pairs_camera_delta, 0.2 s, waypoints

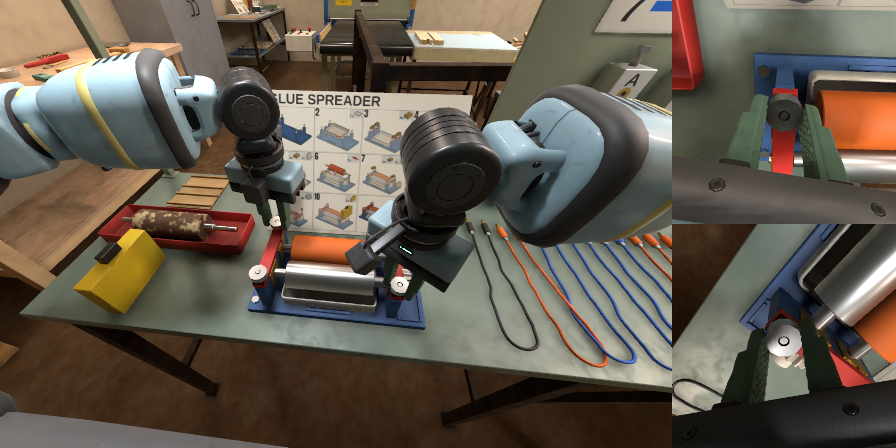R 96 89 361, 1 69 72, -74 -48 47, 26. L -111 -6 454, 0 70 72, 96 21 -20, 27. Base. Head 6 46. Camera 428, 0 -70 -72

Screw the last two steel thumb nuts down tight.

R: position x=-1 y=+0 z=+0 rotation rx=+0.0 ry=+18.8 rz=+20.8 grip=-26 | L: position x=+1 y=-1 z=+1 rotation rx=+0.0 ry=+19.5 rz=+20.1 grip=-27 | base forward=+0 left=+0 turn_left=+0.0
